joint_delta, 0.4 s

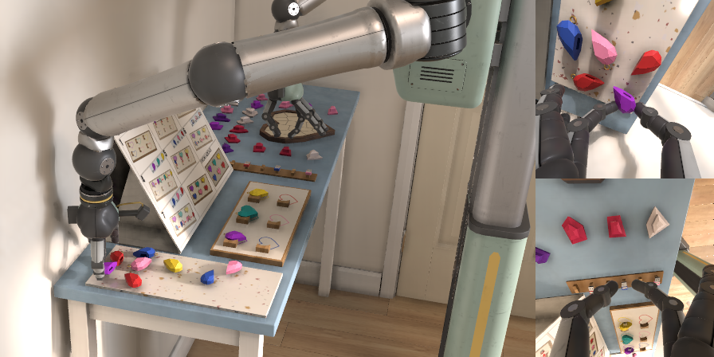R joints 84 67 -113 112 -61 -4 -47, 401 -330 892, -6 14 -99, -100 1 7, 18, tips 0 -19 144, 23 102 129, 0 18 146, -23 102 129. L joints 79 32 -112 56 -58 10 47, 630 316 839, 2 -6 -100, -33 94 -7, 20, tips 0 22 145, 23 -88 140, 0 -16 146, -23 -88 140. Torso joints 839. Base. Camera 77 1500 1669, 17 -88 -44, -97 -22 5

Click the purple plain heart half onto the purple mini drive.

R503502501503497501502501t500500500i500500500m500500500r500500500 L566603474704488459454485t500488496i500508505m500516494r500506503 T498
